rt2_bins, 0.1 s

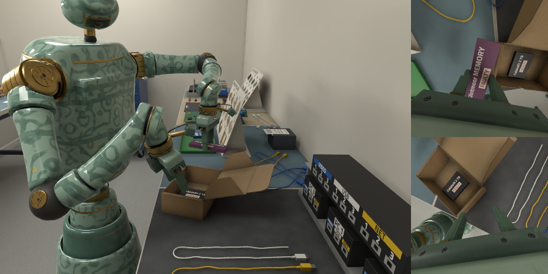R 442 -160 949, 17 35 -92, 83 -56 -6, 60. L 424 155 942, 0 0 -100, -7 -100 0, 41. Base. Camera 748 -819 1340, -30 89 -34, 94 33 2

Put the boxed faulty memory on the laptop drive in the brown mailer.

0 128 128 128 128 128 128 115 128 124 127 128 128 113 173 128 128 128
